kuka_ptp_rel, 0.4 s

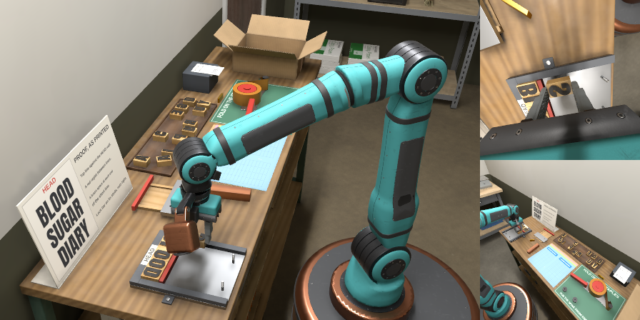R joints -10 -2 112 0 70 -56, 613 101 63, 0 0 -100, -92 40 0, 44. Camera 662 1046 942, -13 -81 -57, -99 14 2

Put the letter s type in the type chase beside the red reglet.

PTP_REL {A1 0.09, A2 0.52, A3 1.45, A4 0.00, A5 -1.98, A6 -0.09}
GRIP(33.0)
